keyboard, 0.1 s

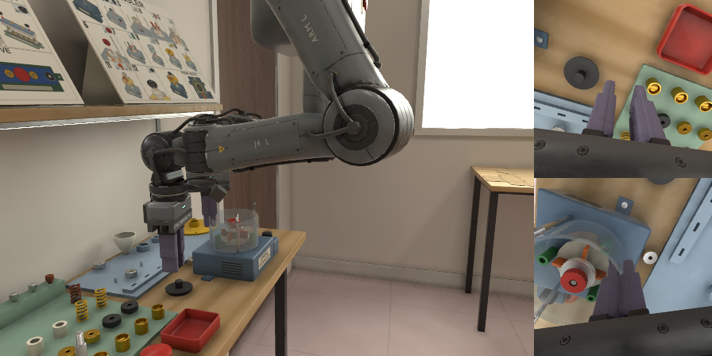R -135 266 881, 1 100 0, -98 1 -20, 4. L -178 291 697, 0 100 0, -15 0 -99, 21. Base. Camera 383, 0 19 98, 100 1 0

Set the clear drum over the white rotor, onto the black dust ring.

R> z15
